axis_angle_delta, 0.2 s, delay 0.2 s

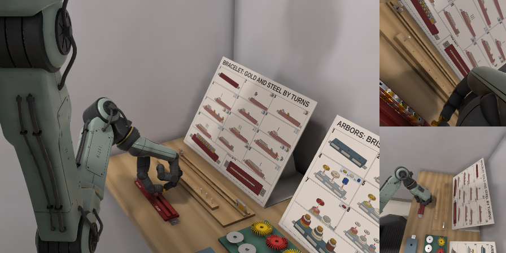R 389 243 40, 0 -36 -93, 100 -7 3, 0, tips 22 46 128, 25 66 130, 9 54 76, -13 51 68. Camera -12 -724 756, 39 80 -45, 89 -45 -2

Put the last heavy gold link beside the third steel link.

position: -1.0 0.5 -0.8; rotation: -0.85 0.50 -0.20 1.8; thumb: 0.1 0.6 -0.3; index: 0.1 -0.7 -0.3; ring: 0.0 0.1 0.0
